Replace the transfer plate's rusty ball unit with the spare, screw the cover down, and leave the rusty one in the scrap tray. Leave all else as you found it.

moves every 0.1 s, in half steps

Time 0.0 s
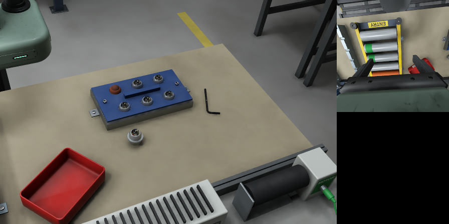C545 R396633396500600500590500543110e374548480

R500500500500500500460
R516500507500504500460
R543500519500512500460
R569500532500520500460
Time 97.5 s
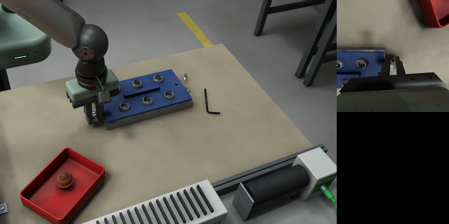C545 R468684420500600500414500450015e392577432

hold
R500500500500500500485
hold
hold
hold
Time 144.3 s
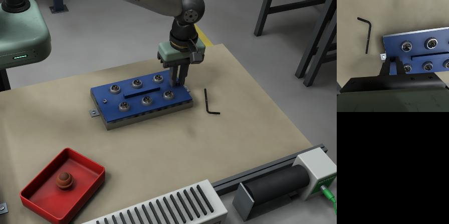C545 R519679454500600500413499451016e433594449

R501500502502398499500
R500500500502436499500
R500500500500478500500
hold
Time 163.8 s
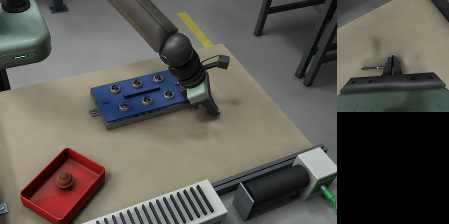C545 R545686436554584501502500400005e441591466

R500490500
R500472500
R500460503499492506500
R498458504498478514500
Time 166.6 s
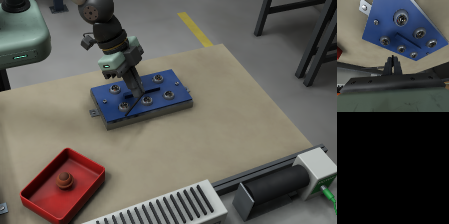C545 R494668429547586480538501592005e402559466

R474500500496458485500e431506430
R473500501497460487500e428516422
R473498501499458486500e418530410
R473496501499458486500e410542403
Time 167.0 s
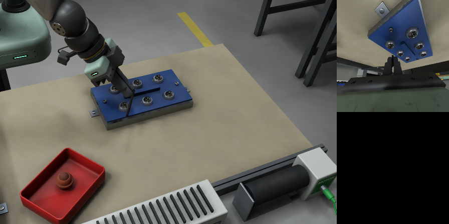C545 R488668430560579495508501600005e386562449

R470498504500456484500e402562397
R463498504503446482500e383592383
R455496505507440479500
R453496505510438477500
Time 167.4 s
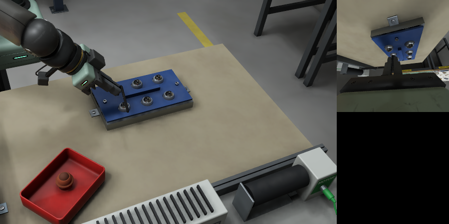C545 R480667431567571521470500595005e362581425

R455504505510442477500
R467520503511456478500
R481532505512472483500
R491536505510486490500
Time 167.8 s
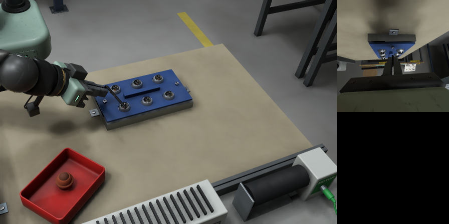C545 R473670432566557549440501580005e348610410

R498528501506496495500
R501514502502500499500
hold
hold
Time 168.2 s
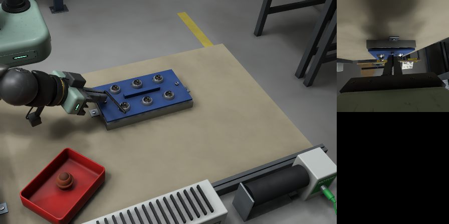C545 R472674432566554551438501579005e347616409

R500502500
R500504500500502500500
R500506500
R500506500
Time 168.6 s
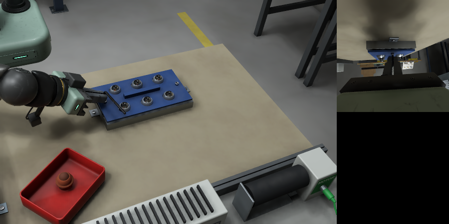C545 R472675432567554551439501579005e347616409

R500506500
R500508500
hold
hold
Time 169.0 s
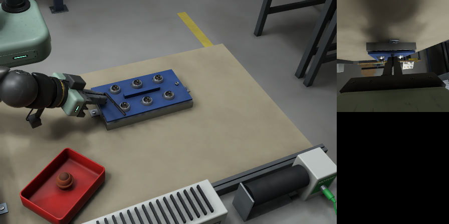C545 R472676432567554551439501579005e347617408

R500504500500500500518
hold
hold
hold
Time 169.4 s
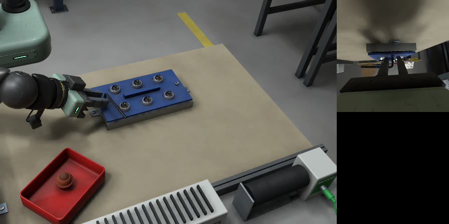C545 R472676432567554551439501579023e347617408

R495494497
R484484490498504501500
R483472488495518509500e483440524
R491462492488538523500e499380547
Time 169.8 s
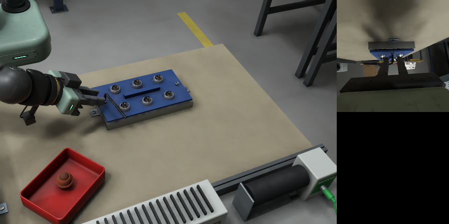C545 R470673430568557546444500583023e344611411

R500462497484550531500e529336574
R506472498488556533500e562328594
R511486494490558536500e593340610
R515494493496560539500e619360623
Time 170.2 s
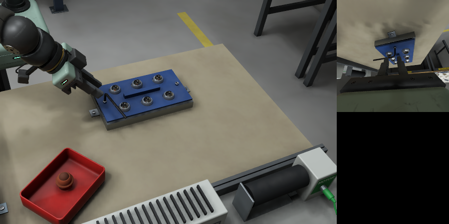C545 R471667429563577512481500598023e356576430

R517498492500564541500e632390627
R517496489503566542500e626428609
R516494487507568541500e608466577
R516496487514568540500e594496540
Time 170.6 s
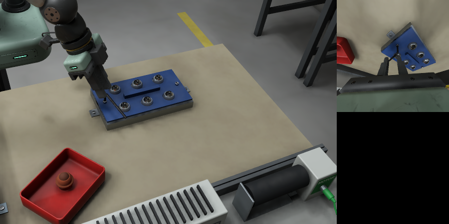C545 R474666427536593489530500595023e382559453

R517500489518566539500e586518508
R518504491523564535500
R517506492524560530500
R511514494519544521500
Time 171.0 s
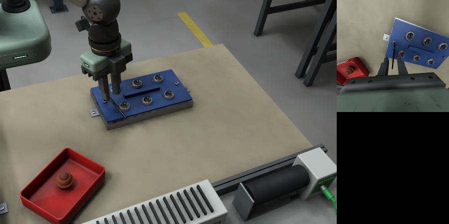C545 R478666425506600495571500570023e399565451

R506524498512524511500
R502528499505510503500
R500526500
R498516501500500500500
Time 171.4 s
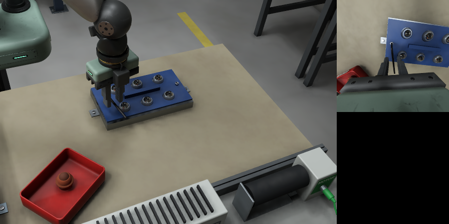C545 R479672425500600500579500561023e403569448

R500506500
hold
hold
R500500500500500500478
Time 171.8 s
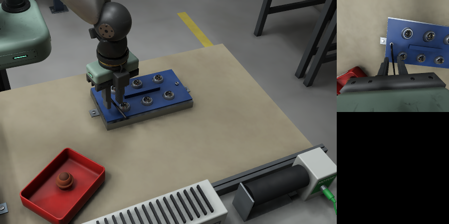C545 R479673425500600500579500561023e404570448

hold
hold
hold
R500500500500502500500
R496500498500514500500
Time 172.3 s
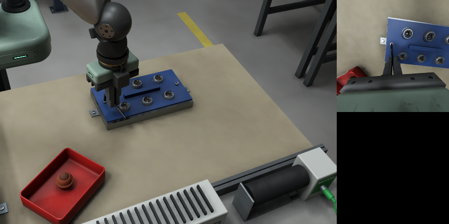C545 R479673425500600500579500561004e404570448

R491500495500528500500
R489500493500536500500
R488500494500536500500
R489500496500536500500
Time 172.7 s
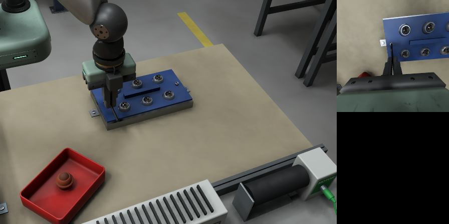C545 R477673423500600500592500540004e403568450

R489500496500536500500
R488500497500536500500
R488500497500536500500
R488500497501536502500
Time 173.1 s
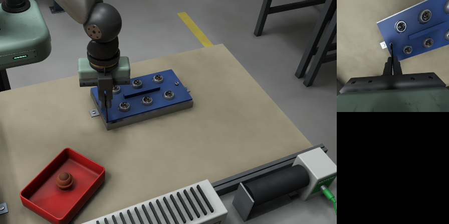C545 R474673423501600500599499514004e403566452

R487500500501536502500
R487500500501536502500
R486500501501536502500e495494507
R487500503501536502500e494494505
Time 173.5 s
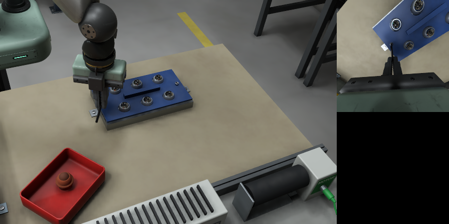C545 R472673423500600500599500487004e402565454

R487500503500536500500
R487500503501536502500
R485500504503538500500
R487500506503538500500
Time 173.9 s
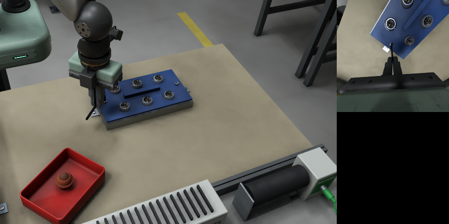C545 R469673423501600499592499461004e402563457

R487500506501538502500
R488500507501538502500
R488500507503538500500
R486502508503538500500
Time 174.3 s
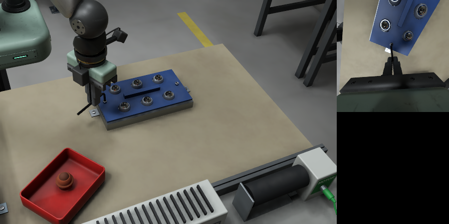C545 R467672425500600500578499438004e402562460

R489502509501536502500
R492502506501524502500
hold
hold
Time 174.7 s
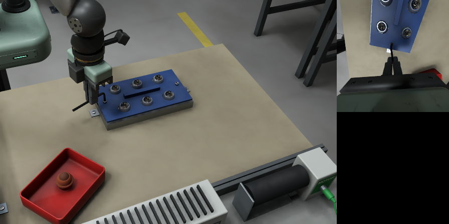C545 R466672426500600499568499426005e402561462

R500502497501490502500
R503500495501478502500
R502494496502484499500
R503486497500492500500
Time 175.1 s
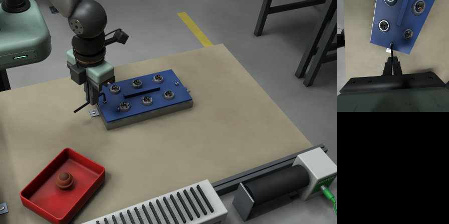C545 R466672425500600501575500433004e401561461

R513468500498486501500
R528456503498474501500
R550468511498454501500
R572488517497434500500
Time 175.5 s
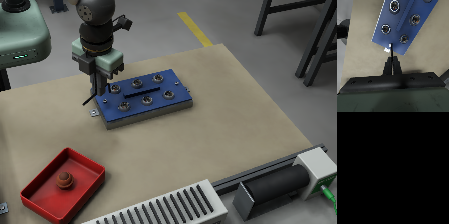C545 R472665426500600499587500450004e402561461

R583498518497426500500
R584498522496424501500e540534473
R585500527497424500500
R585500529497426500500
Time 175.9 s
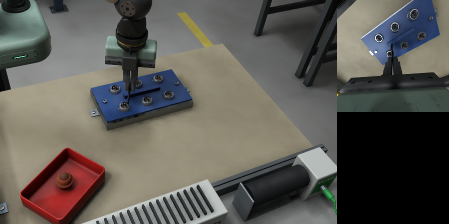C545 R491664431500600497600500506004e411569456

R583498533496426498500
R581498537497424497500
R580500539497424497500
R579500542497424497500
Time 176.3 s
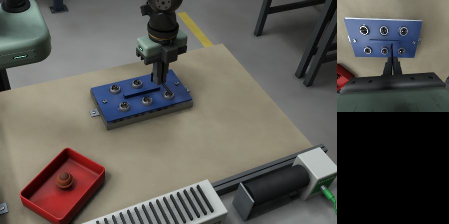C545 R509664439504600496581500559004e422577454

R576500547497424497500
R570500546497426497500
R563510544499434496500
R550520537500446497500
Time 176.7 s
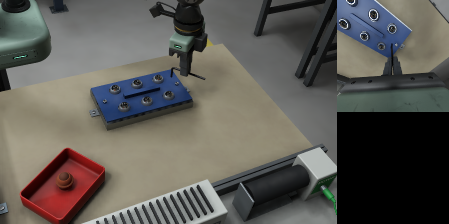C545 R524665449508600498538499593004e432586455

R529526520499468498500
R509526508499488498500e508518491
R500516500e500510490
Re499502496
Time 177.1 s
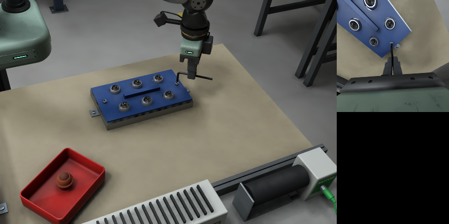C545 R528670452509600498523499597004e435591454

hold
hold
R500504500498500504500
R500506500495500507500
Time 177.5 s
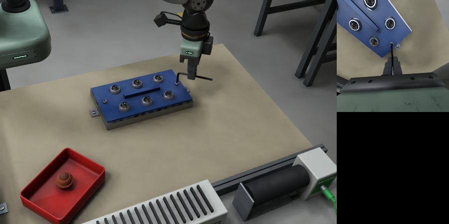C545 R528670452508600498524500597004e435591454

R501506502497500505500
R500504500
R500508500
R500508500
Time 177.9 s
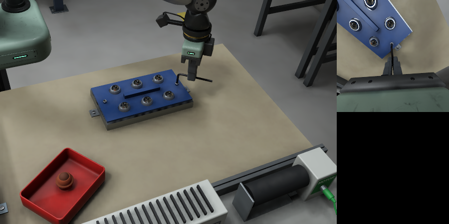C545 R528671452505600496523502597004e437593455

hold
R500502500
hold
hold
R499502496500516500500
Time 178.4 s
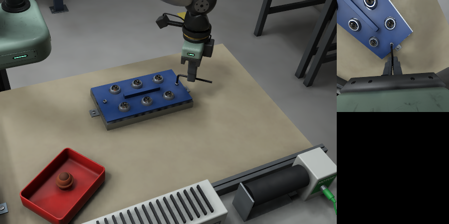C545 R528672452505600496525502597004e437593455

R498502491500530500500
R495502491500534500500
R494502489500536500500
R494502489500536500500
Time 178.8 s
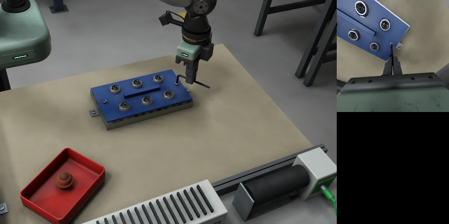C545 R527672450504600495549502587004e437592456

R492502491500536500500
R492502491499536498500
R492502491498536501500
R491502492498536501500
